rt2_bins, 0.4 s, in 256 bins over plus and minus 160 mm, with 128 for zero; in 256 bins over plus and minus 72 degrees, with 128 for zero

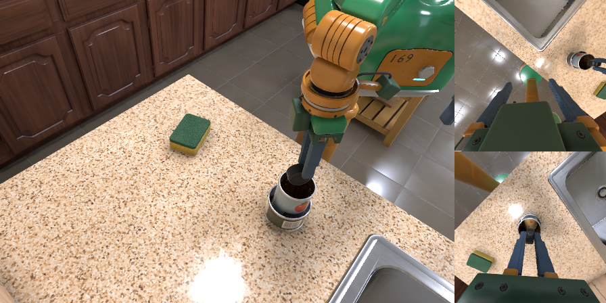R 332 -248 1071, -1 9 -100, 100 -1 -1, 17. L 330 -17 1182, 0 0 -100, 0 -100 0, 80. Camera 653 -434 1486, -64 10 -76, 7 99 8

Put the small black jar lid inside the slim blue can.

0 126 132 114 128 128 128 212 128 128 128 128 128 128 0
